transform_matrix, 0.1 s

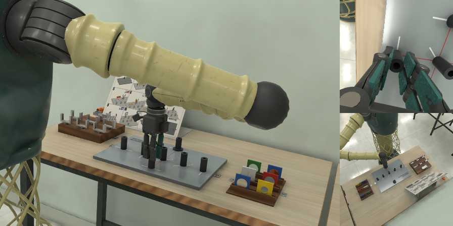R 514 -240 61, 0 0 -100, 100 -5 0, 21. Base. Camera -590 -910 590, 84 47 -28, 51 -86 9
matrix: 0.052 0.999 -0.001 0.514 0.999 -0.052 0.003 -0.240 0.003 -0.001 -1.000 0.061; gripper: 0.021
base: 0.000 0.000 0.000

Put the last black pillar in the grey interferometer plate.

matrix: 0.052 0.999 -0.001 0.513 0.999 -0.052 0.003 -0.241 0.003 -0.001 -1.000 0.060; gripper: 0.036
